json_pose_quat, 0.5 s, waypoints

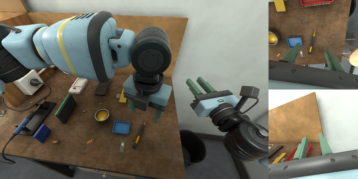R 567 -157 145, 94 35 1, 35 -94 -1, 32. L 442 8 103, 0 0 -100, -30 -95 0, 70. Base. Head 8 45. Camera 234 11 415, 70 10 -71, 14 -99 0
{"right": {"position": [0.567, -0.157, 0.145], "rotation": [0.129, -0.693, -0.121, -0.699], "gripper": 0.032}, "left": {"position": [0.442, 0.008, 0.103], "rotation": [0.001, -0.988, 0.152, -0.002], "gripper": 0.070}, "base": [0.000, 0.000, 0.000], "head": [0.136, 0.787]}

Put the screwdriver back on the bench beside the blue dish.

{"left": {"position": [0.443, 0.008, 0.110], "rotation": [0.001, -0.988, 0.152, -0.001]}}
